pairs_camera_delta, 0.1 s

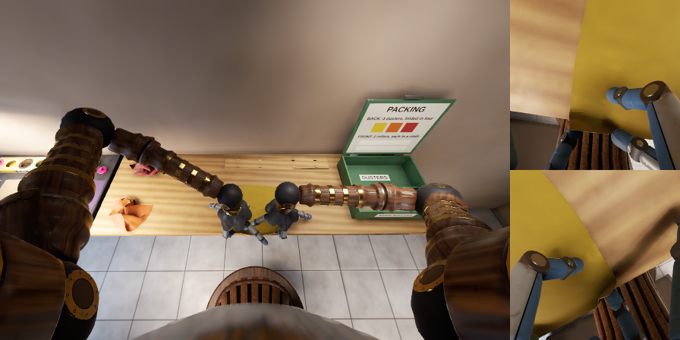R 103 234 866, 0 55 83, 17 82 -54, 51, tips 0 -36 179, 141 0 162, 0 35 179, -145 0 159. L -77 240 863, 1 55 84, 56 -70 45, 52, tips 0 36 179, 146 0 157, 0 -36 179, -144 0 159. Base. Head 0 56. Camera 872, 0 -56 -83

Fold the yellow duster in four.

R: position x=+1 y=+2 z=-1 grip=-10 thumb thumb_x=+0 thumb_y=+4 thumb_z=+0 index index_x=+5 index_y=+0 index_z=-5 middle middle_x=+0 middle_y=-6 middle_z=+0 ring ring_x=-1 ring_y=+0 ring_z=-1 | L: position x=-1 y=+1 z=+0 grip=-10 thumb thumb_x=+0 thumb_y=-5 thumb_z=+0 index index_x=+0 index_y=+0 index_z=+0 middle middle_x=+0 middle_y=+6 middle_z=+0 ring ring_x=-2 ring_y=+0 ring_z=-1 | base forward=+0 left=+0 turn_left=+0.0
